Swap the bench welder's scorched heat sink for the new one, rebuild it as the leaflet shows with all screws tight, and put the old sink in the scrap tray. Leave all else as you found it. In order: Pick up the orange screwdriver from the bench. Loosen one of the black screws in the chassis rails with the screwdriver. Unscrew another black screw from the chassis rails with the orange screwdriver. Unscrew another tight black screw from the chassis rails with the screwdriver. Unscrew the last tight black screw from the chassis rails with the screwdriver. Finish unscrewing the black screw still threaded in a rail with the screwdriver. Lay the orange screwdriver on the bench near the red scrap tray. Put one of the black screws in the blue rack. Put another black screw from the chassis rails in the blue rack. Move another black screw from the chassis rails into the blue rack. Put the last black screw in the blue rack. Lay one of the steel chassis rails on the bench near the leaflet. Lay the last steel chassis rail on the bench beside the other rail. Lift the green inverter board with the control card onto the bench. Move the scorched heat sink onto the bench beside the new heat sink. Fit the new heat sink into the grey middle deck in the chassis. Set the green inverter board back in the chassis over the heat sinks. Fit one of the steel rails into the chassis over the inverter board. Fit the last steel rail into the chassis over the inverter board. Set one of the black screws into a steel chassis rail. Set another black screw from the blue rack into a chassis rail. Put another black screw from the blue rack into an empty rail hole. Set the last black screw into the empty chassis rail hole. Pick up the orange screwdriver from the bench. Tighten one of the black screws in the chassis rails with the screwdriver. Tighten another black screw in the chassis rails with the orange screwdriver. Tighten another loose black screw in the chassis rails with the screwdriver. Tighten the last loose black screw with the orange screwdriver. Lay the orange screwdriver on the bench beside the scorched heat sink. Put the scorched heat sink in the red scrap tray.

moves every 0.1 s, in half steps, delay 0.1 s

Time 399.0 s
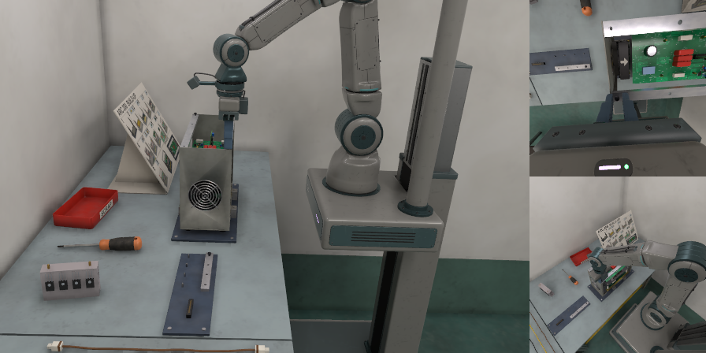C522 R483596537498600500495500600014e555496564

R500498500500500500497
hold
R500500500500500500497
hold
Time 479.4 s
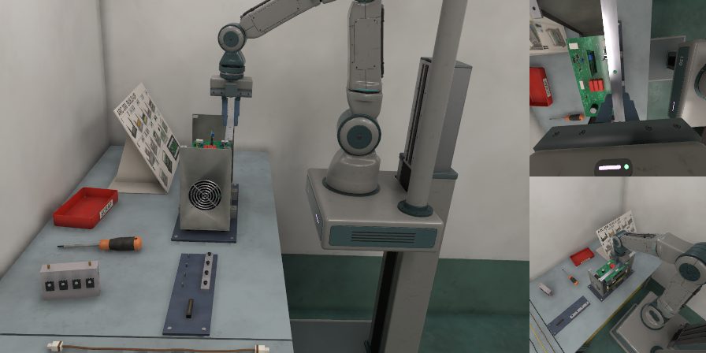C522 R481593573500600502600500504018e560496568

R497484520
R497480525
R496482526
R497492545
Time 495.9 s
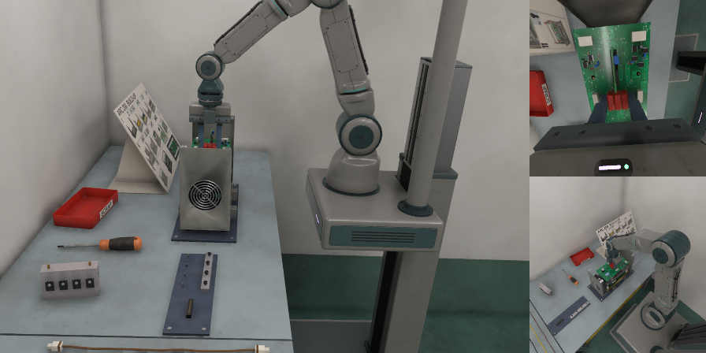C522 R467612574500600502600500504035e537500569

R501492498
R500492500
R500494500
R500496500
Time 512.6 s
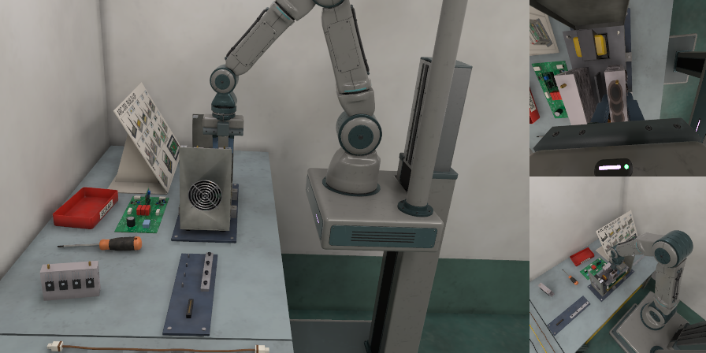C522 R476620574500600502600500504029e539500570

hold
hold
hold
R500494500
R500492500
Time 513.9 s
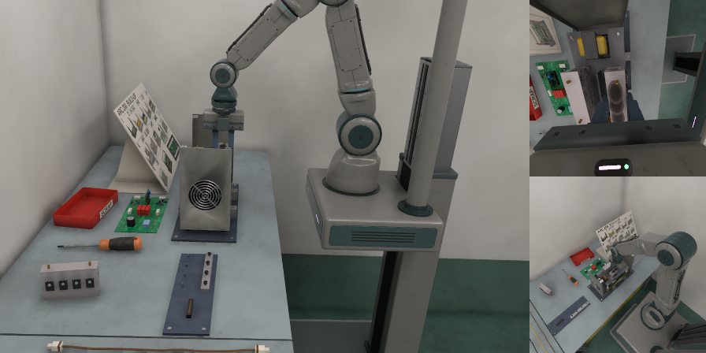C522 R476615574500600502600500504029e543499569

R500462500
R500462500
R499462502
R500462500
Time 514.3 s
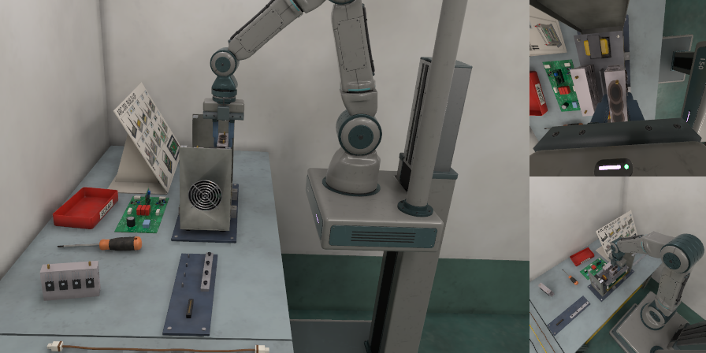C522 R476606574500600502600500504029e548497569

R500462500
R497462500
R490462500
R483464500
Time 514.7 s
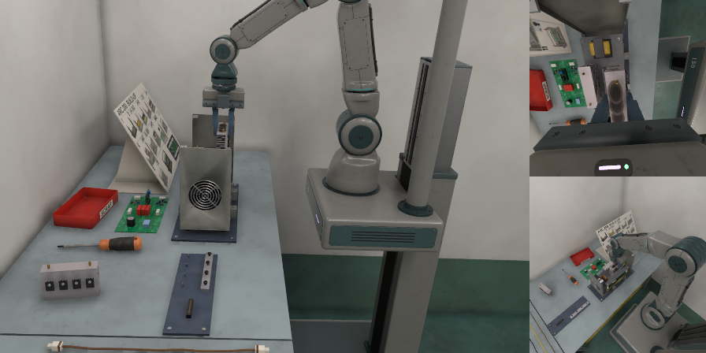C522 R475598574500600502600500504029e552497569

R477464498
R475466497
R472474494
R467484491
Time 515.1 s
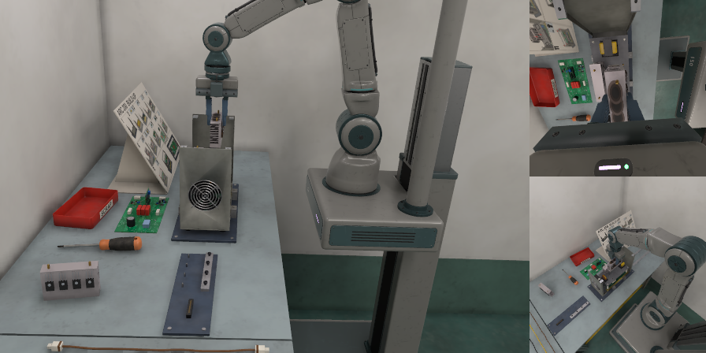C522 R469592573500600502600500504029e550497569

R467488491
R467488491
R467486491
R469488492
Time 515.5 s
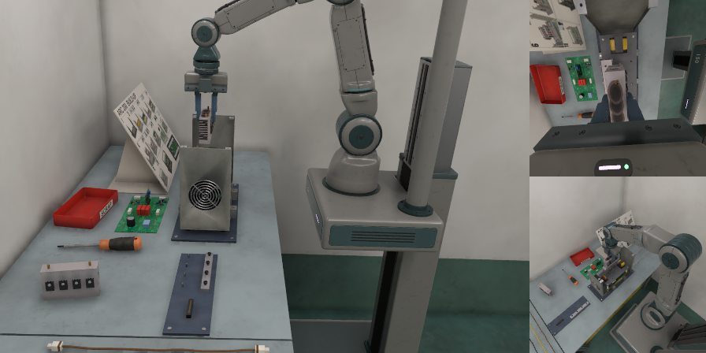C522 R462589571500600502600500504029e544498569

R481490496
R494496498
R500498500
hold
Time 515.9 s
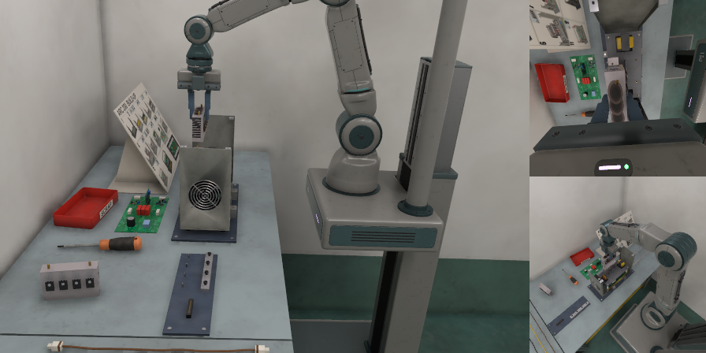C522 R460589571500600502600500504029e542499568

hold
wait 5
B509500500
B523500500
B535500500
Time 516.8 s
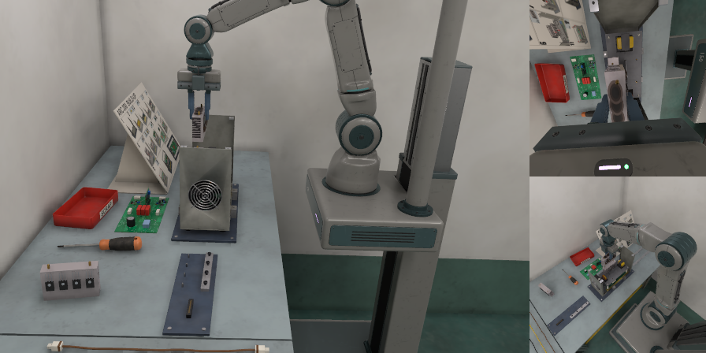C522 R456589571499600502600500504029e538499568

B539500500
B532500500
B517500500
hold
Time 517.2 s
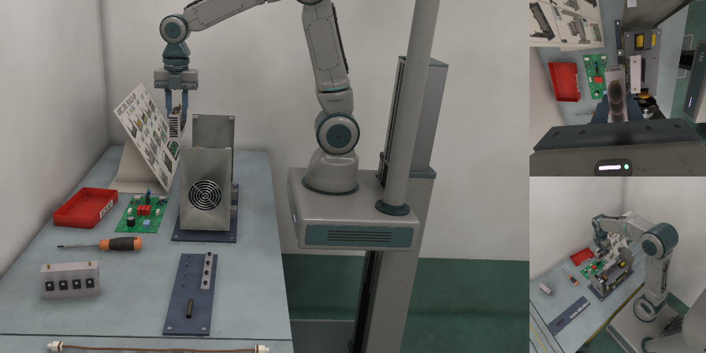C522 R442589570500600502600500504029e525499568

hold
hold
hold
hold
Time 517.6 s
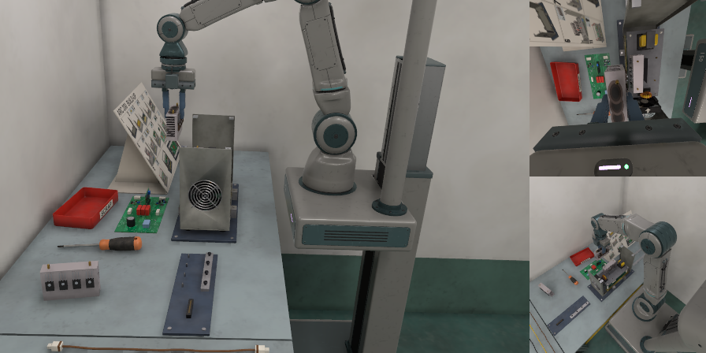C522 R443589570500600502600500504029e525499568

hold
hold
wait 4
R488506476500488500500
R476514455500474500500
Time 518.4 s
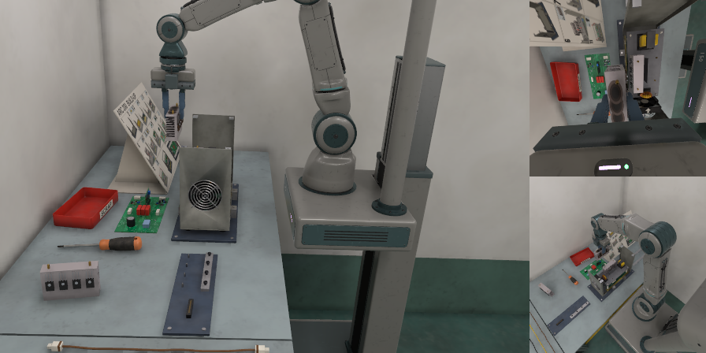C522 R443589570500600502600500505029e524499568

R470520446500468500500
R471520449500470500500
R472524450500470500500
R471526449500470500500
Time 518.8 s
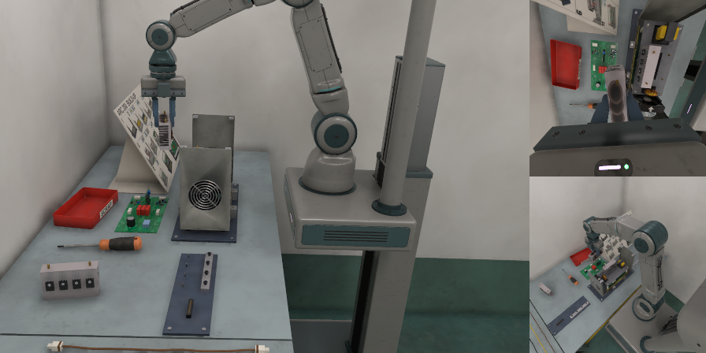C522 R436594558500600502596500528029e516502565

R475524447500470500500
R476518448499470502500
R474518451499468502500
R473518453500468500500
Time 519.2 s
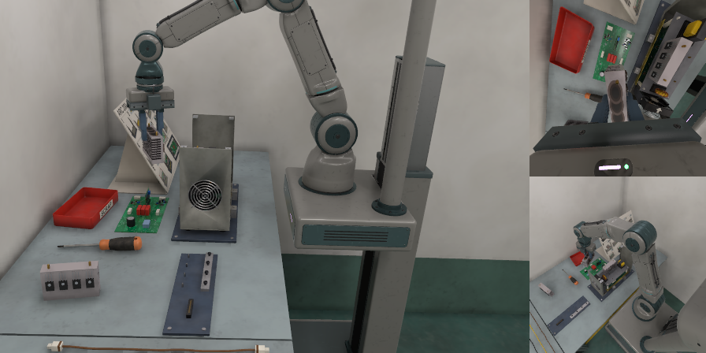C522 R431599547499600502587500549029e509505563

R474518451500470500500
R476518448500470500500
R477524451500470500500
R478530452499470502500
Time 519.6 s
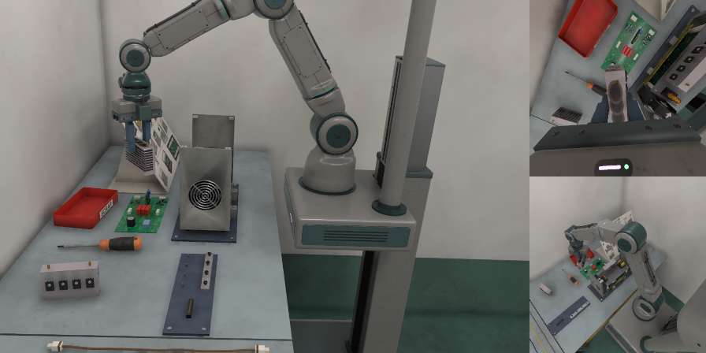C522 R425604536499600502573499568029e501510559

R480530453499470502500
R480526453500470500500
R479528455500470500500
R477530456500470500500
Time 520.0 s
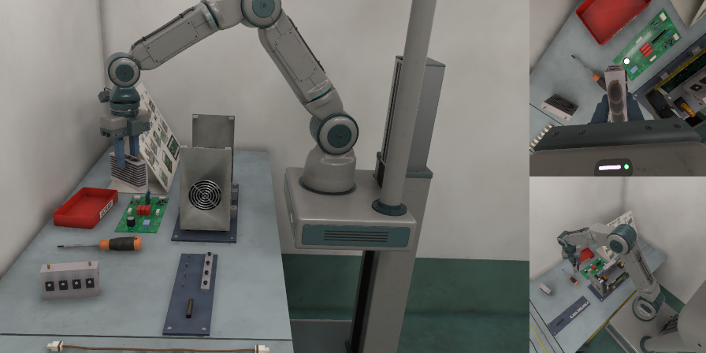C522 R420611526498600501555500583029e493516556

R479530455500468500500
R480532453500468500500
R480532453500470500500
R480528453499470502500
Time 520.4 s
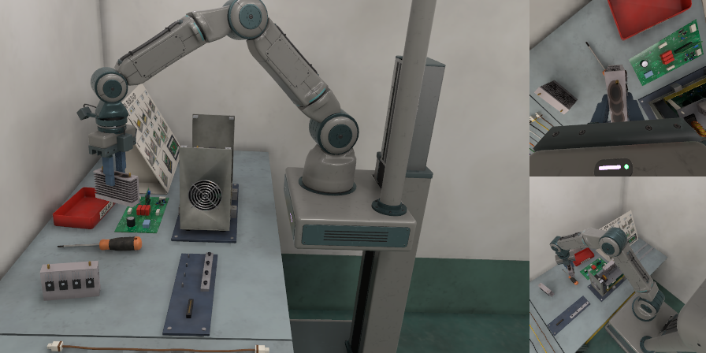C522 R415619515498600501532499595029e486523551

R479528455499468502500
R477530456500470500500
R479532455500470500500
R481530451500470500500
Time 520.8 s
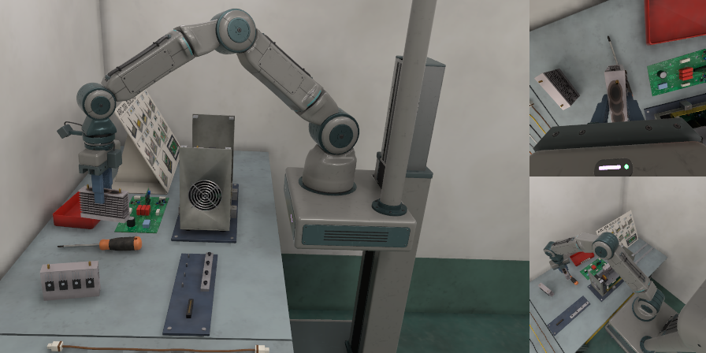C522 R410626505498600501508500600029e479532546

R480528453500470500500
R480528456500470500500
R484528464499478502500
R487528473499486502500
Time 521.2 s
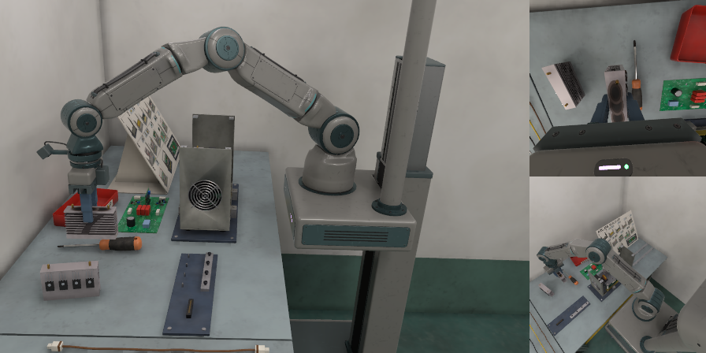C522 R407632496498600500489500599029e474542541

R488528479500490500500
R488530479500490500500
R488528476500490500500
R489526477500490500500
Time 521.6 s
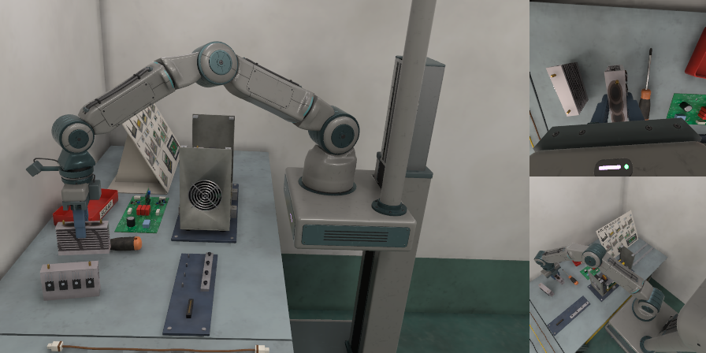C522 R404639491498600500481500598029e471550537

R494524488
R500520497
R500516503
R499516502
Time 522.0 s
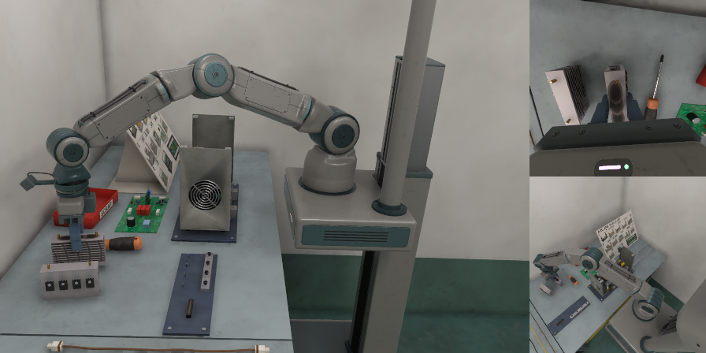C522 R403644488498600500477500597029e469554535

R499510502
hold
hold
hold
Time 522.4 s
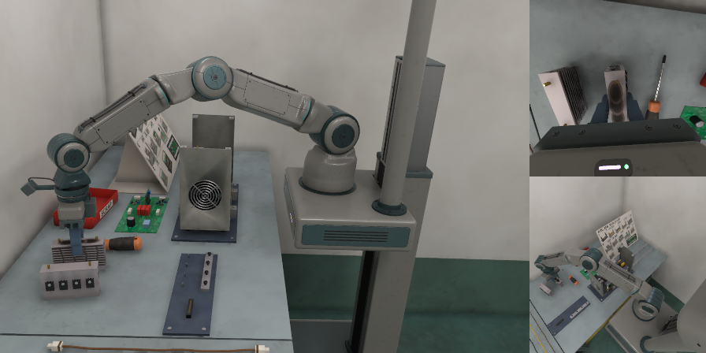C522 R402646489498600500478500597029e469555535

R499500502
R500502500
R500504500
R501504498
hold
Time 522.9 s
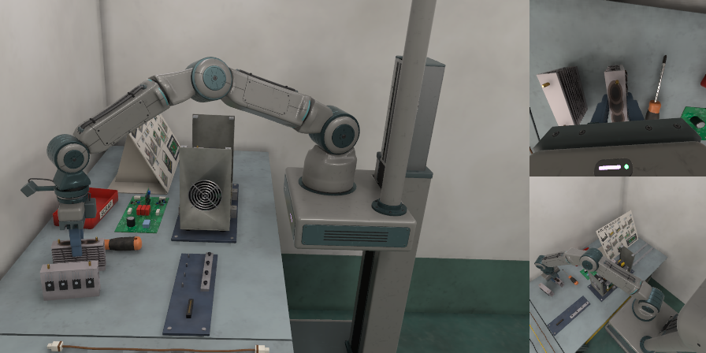C522 R402647489498600500478500597029e469555535

hold
hold
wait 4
R500502500500500500524
hold
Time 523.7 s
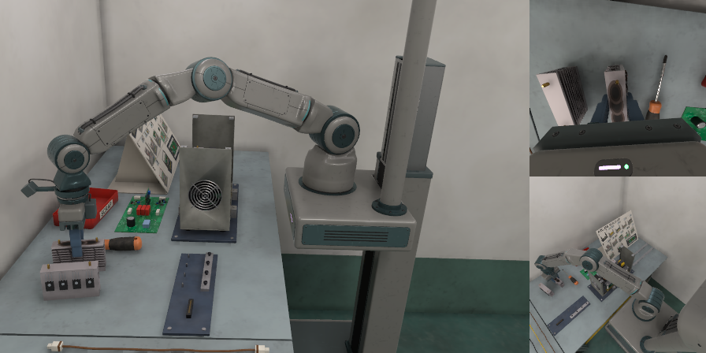C522 R402647489498600500478500597046e469555535

hold
hold
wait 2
R499480502
R499460502
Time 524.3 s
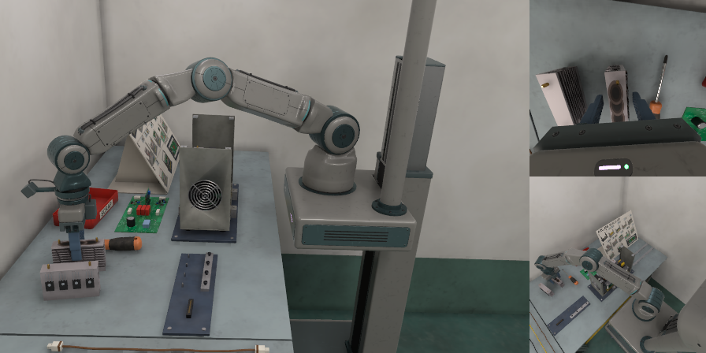C522 R402646488498600500478500597053e469555535

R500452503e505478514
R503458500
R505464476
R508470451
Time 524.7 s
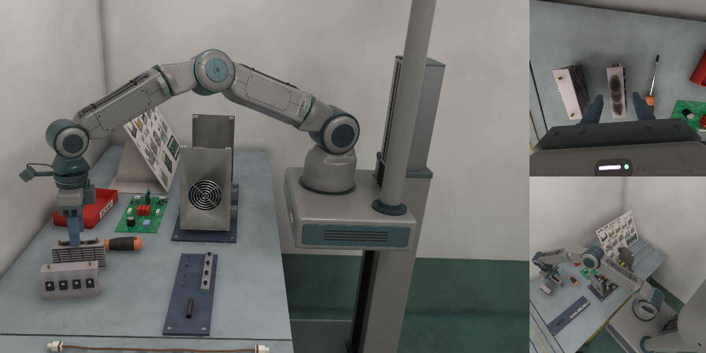C522 R403636487498600500478500597053e471551536

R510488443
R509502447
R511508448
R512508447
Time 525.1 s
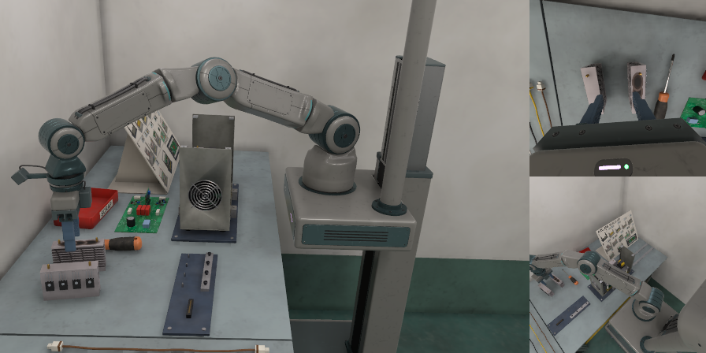C522 R405636475498600500478500597053e472556528

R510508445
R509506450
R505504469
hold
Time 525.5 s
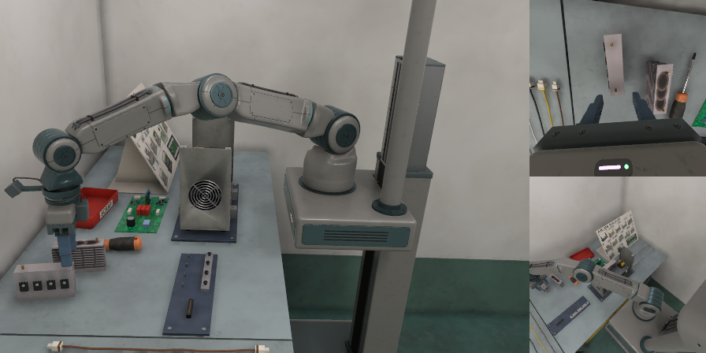C522 R407637465498600500478499597053e473563520

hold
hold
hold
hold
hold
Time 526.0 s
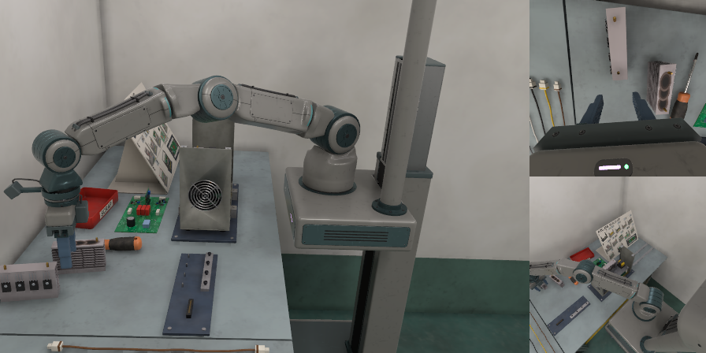C522 R407637465498600500478500597053e473563521

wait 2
R483504500497500510500
R467508498495500521500
R460508498495500524500
R458506496495500524500
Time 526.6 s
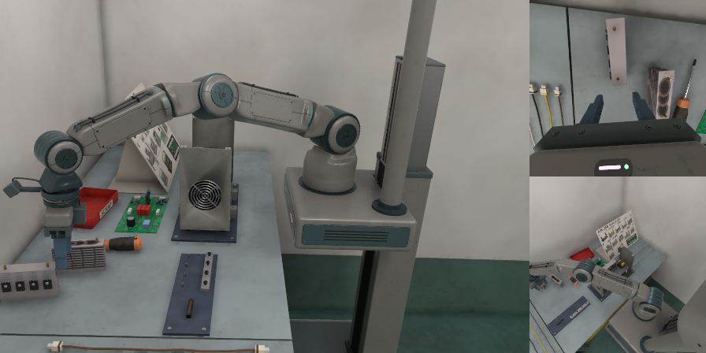C522 R402638465488599498478500597053e473561521

R457508498494500525500
R460508500493500522500
R470512500495500516500
R478514496499500509500
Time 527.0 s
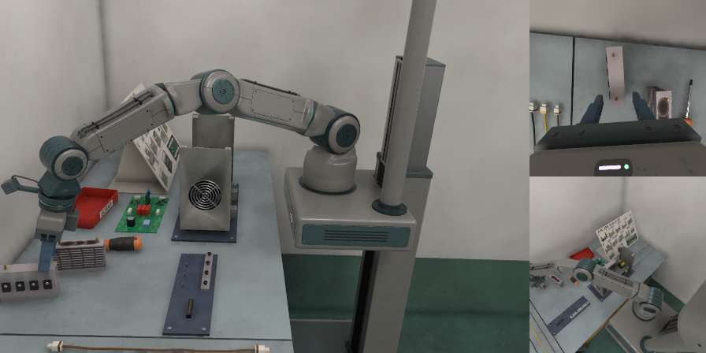C522 R393640465472596494478500597053e474560522

R481514496499500504500
R481514496499500504500
R482514497498500506500
R484514498498500506500
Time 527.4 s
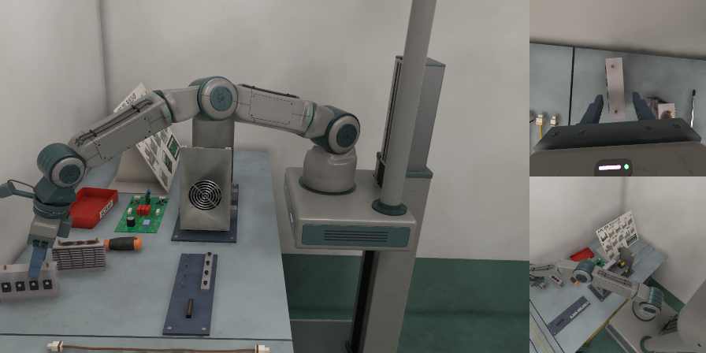C522 R389643464468594493478500597053e473564520

R482514497499500504500
R482516497499500504500
R490510497
hold
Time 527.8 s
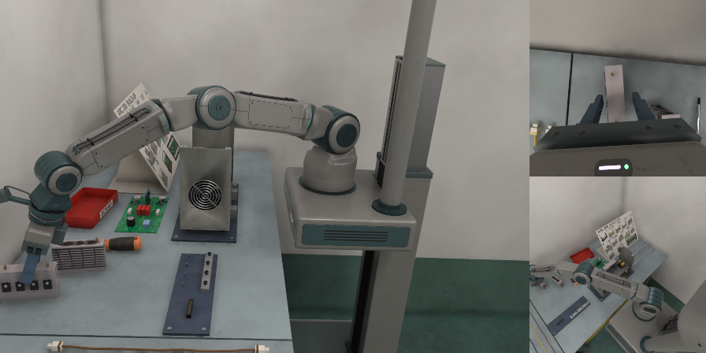C522 R385647463465593492478500597053e472569520

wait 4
R500500500
hold
hold
R500500497500500500492
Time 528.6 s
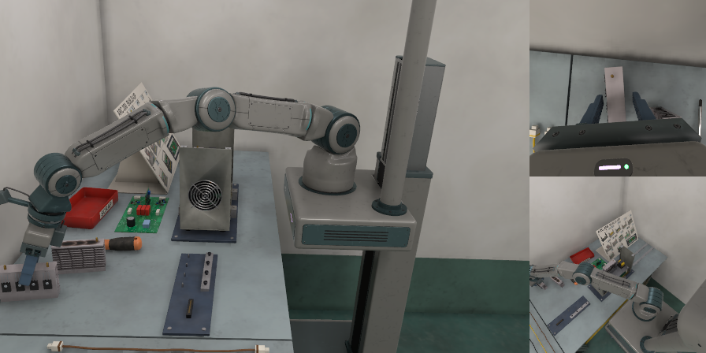C522 R385647463465593492478500597053e472569520

R501500496
R502500497500500500492
hold
R500500500500500500492
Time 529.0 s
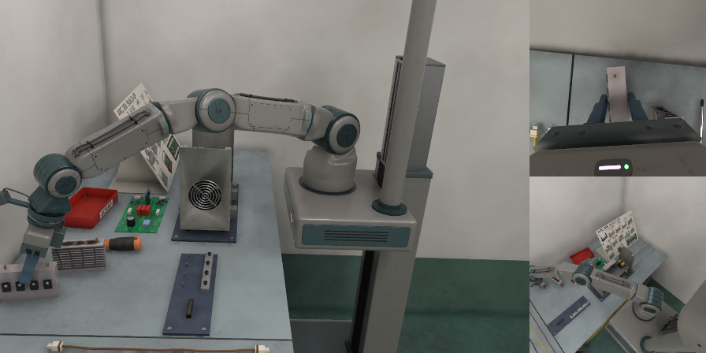C522 R386647462464593492478500597037e472569519

hold
R499500502500500500492
hold
hold
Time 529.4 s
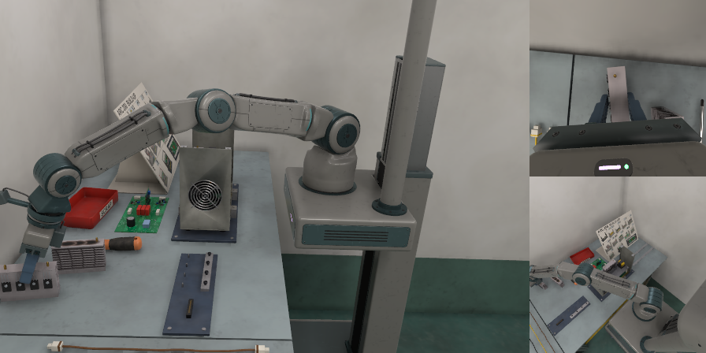C522 R386646462465593492478500598034e472569519

R505494504
R512490504
R525492506500500500492
R535494506
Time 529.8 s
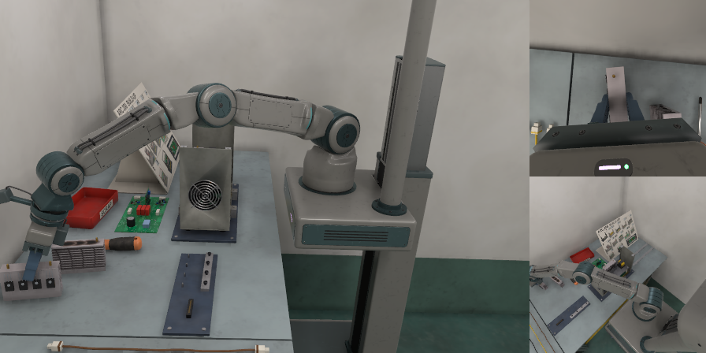C522 R388646463465593492478500598029e473564520

R540492510
R542494511
R542496511
R540498510
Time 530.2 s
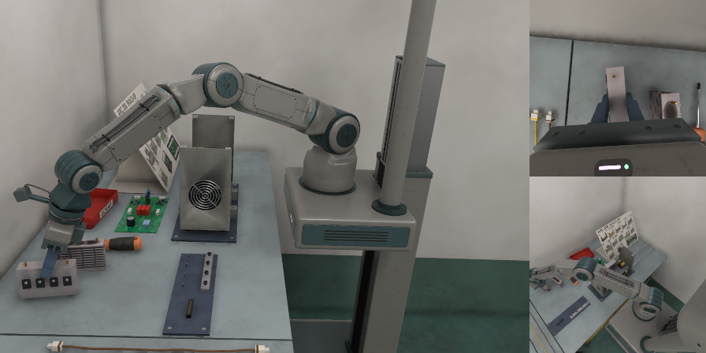C522 R397645465464593492478500598029e477552522

R537496510
R539496511
R542494511
R541496508e516470505
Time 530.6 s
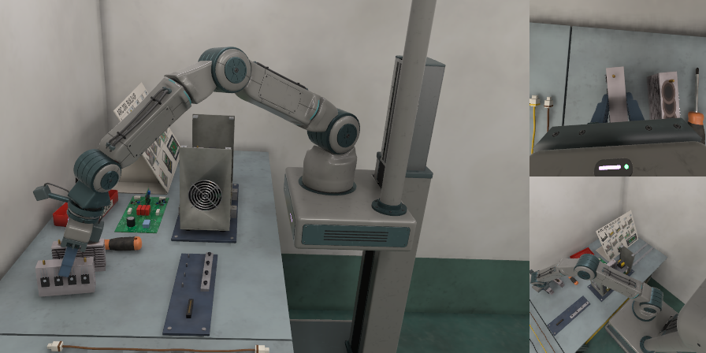C522 R407645467464593492478500598029e481544523

R528498506
R516502505
hold
hold
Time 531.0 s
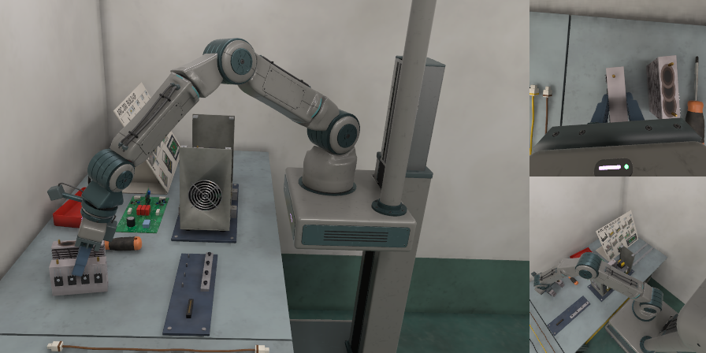C522 R410645468465593492478500598029e483542523

hold
hold
R500500500
R501502498
R501502498
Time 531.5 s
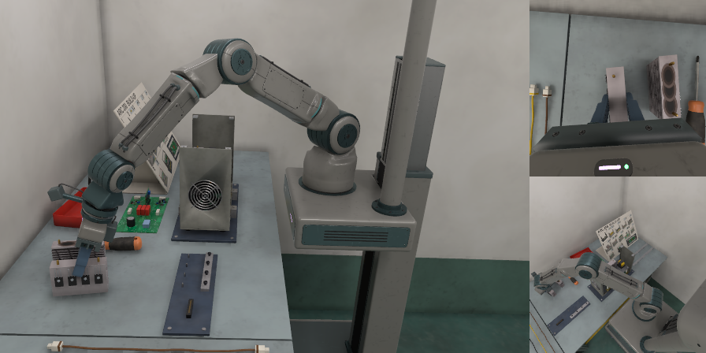C522 R410646468465593492478500598029e482542523

R502502501
hold
hold
hold
hold
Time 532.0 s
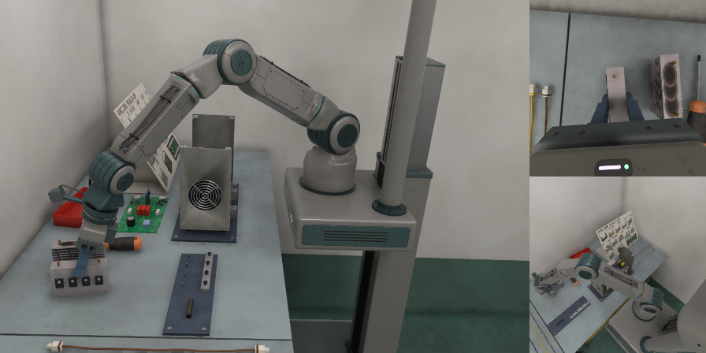C522 R410646468465593492478500598029e482542523

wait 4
R500498500500500500521
R498500499
hold
hold
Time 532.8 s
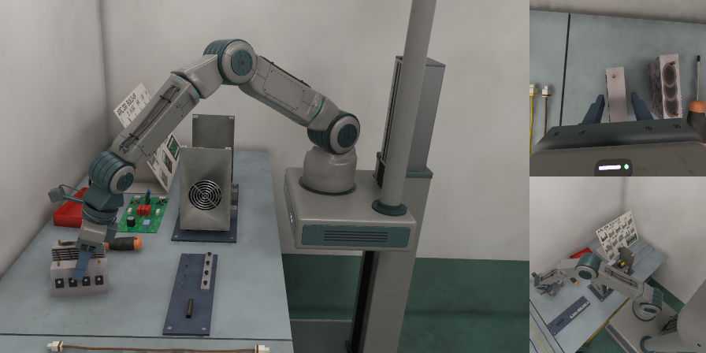C522 R410646468465593492478500598050e482542523

hold
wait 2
R502500501503500490500
R502502501504500481500
R502504501504500478500
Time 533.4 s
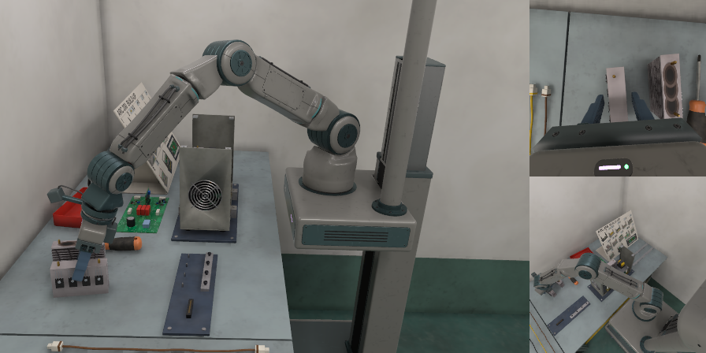C522 R410646468469595493478500598050e480545524

R502502501507500478500
R503502500507500478500
R501502498504500478500
R501502498504500478500
